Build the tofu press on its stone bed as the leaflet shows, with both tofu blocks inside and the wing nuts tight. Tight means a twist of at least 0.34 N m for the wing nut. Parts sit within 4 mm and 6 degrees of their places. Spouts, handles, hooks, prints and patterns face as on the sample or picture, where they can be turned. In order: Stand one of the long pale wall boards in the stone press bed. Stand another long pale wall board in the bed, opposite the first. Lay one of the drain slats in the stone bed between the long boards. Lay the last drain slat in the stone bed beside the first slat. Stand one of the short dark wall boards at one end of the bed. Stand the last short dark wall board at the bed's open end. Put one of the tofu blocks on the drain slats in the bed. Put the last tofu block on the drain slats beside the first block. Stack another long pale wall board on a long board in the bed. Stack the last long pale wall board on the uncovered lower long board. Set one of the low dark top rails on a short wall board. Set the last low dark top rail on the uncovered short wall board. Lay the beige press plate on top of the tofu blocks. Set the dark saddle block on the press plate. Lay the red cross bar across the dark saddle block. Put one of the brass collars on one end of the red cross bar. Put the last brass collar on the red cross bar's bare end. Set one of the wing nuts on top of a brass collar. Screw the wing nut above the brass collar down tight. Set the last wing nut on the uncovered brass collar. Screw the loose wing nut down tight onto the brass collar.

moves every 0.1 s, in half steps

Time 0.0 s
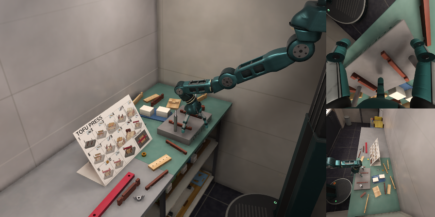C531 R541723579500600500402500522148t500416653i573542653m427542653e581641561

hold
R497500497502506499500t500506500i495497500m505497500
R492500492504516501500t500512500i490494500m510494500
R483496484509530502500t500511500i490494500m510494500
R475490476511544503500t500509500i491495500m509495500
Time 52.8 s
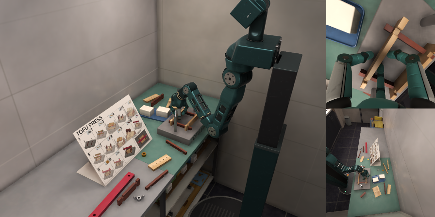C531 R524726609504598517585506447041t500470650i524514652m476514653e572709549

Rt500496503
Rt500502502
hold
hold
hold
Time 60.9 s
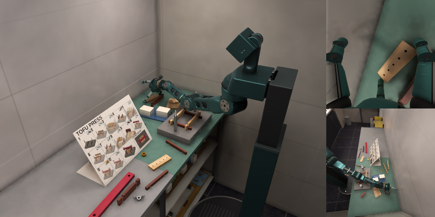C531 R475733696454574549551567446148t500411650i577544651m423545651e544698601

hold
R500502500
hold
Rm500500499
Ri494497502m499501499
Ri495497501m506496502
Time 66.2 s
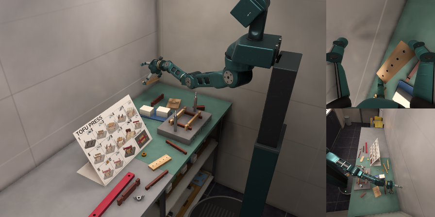C531 R475697694453574548552567446148t500411650i568539652m430541652e545664601

R536514445498488501500
R546516427498486501500
R553512418497488499500
R555510414499490498500
R554510412499494498500
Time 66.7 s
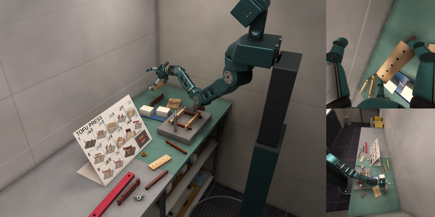C531 R487700676449575542557566451148t500411650i568539652m430541652e556687587

R553510411499494498500
R553508411
R553506411497496499500
R552506409498496501500
R550508410500496500500
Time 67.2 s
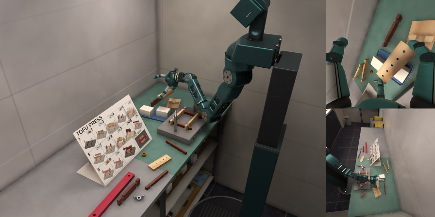C531 R501703652447575540559566453148t500411650i568539652m430541652e568702568

R550510410500494500500
R551508412
R551510412499494498500
R550512410499494498500
R550512410499494498500
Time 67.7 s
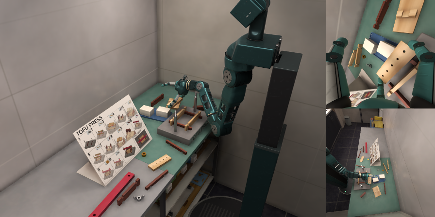C531 R515705628446575538561566456148t500411650i568539652m430541652e578709547

R548510411497494499500
R545510418496494498500
R538514432
R522520460498498497500
R508522483499498498500
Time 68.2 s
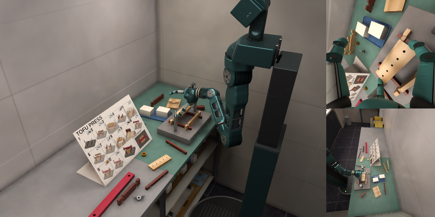C531 R526709609446577535564564457148t500411650i568539652m430541652e586710528

R501516497
hold
hold
hold
R500508500501500502500
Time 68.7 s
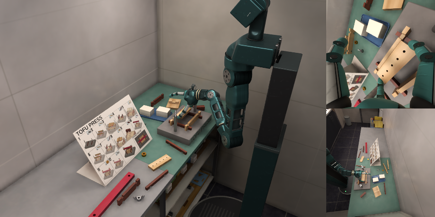C531 R526711608446577534564564457148t500411650i568539652m430541652e586710526

R501518502502500503500
R501524502
R497520502501502502500
R492516503
R493516504
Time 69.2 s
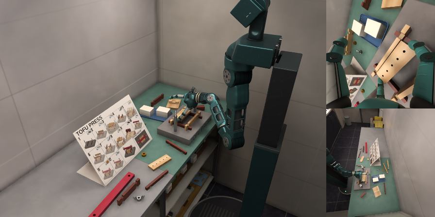C531 R525715609445575536562566458148t500411650i568539652m430541652e587709523

R493516504
R493512504
R497506502
hold
R497502502
hold
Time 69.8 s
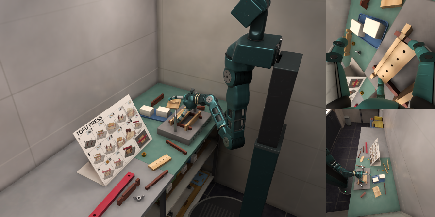C531 R524718610445576536563565458148t500411650i568539652m429541652e588709524

Ri506503500m494504498
Ri505503500m489506496
Rm487507494
Ri507504498m493504496
Ri509505497m501499500
